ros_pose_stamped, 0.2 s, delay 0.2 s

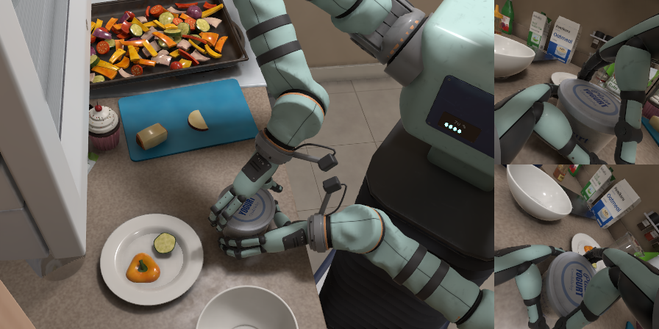R 396 -259 61, 0 0 -100, 96 -29 -1, 81, tips 13 -25 95, 18 103 95, 3 103 96. L 400 -261 29, -11 -93 -36, -99 12 0, 81, tips 13 19 98, 18 -98 99, 4 -99 100. Camera 815 -10 822, -52 -32 -80, -59 81 5
right_pose: {position: {x: 0.3960, y: -0.2590, z: 0.0611}, orientation: {x: -0.803, y: -0.596, z: 0.001, w: 0.003}}
right_gripper: {position: 0.0806}
right_thumb: {thumb_x: 0.0130, thumb_y: -0.0249, thumb_z: 0.0948}
right_index: {index_x: 0.0179, index_y: 0.1027, index_z: 0.0951}
right_middle: {middle_x: 0.0034, middle_y: 0.1033, middle_z: 0.0962}
left_pose: {position: {x: 0.4003, y: -0.2605, z: 0.0287}, orientation: {x: 0.547, y: -0.617, z: 0.376, w: 0.423}}
left_gripper: {position: 0.0806}
left_thumb: {thumb_x: 0.0130, thumb_y: 0.0191, thumb_z: 0.0985}
left_index: {index_x: 0.0177, index_y: -0.0984, index_z: 0.0986}
left_middle: {middle_x: 0.0035, middle_y: -0.0990, middle_z: 0.1003}

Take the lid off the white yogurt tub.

right_pose: {position: {x: 0.3963, y: -0.2605, z: 0.0605}, orientation: {x: -0.803, y: -0.596, z: 0.000, w: 0.004}}
right_thumb: {thumb_x: 0.0127, thumb_y: -0.0251, thumb_z: 0.0946}
right_index: {index_x: 0.0179, index_y: 0.1030, index_z: 0.0954}
right_middle: {middle_x: 0.0033, middle_y: 0.1039, middle_z: 0.0963}
left_pose: {position: {x: 0.4004, y: -0.2605, z: 0.0286}, orientation: {x: 0.547, y: -0.617, z: 0.376, w: 0.423}}
left_thumb: {thumb_x: 0.0130, thumb_y: 0.0201, thumb_z: 0.0987}
left_index: {index_x: 0.0177, index_y: -0.0979, index_z: 0.0983}
left_middle: {middle_x: 0.0038, middle_y: -0.0990, middle_z: 0.1000}
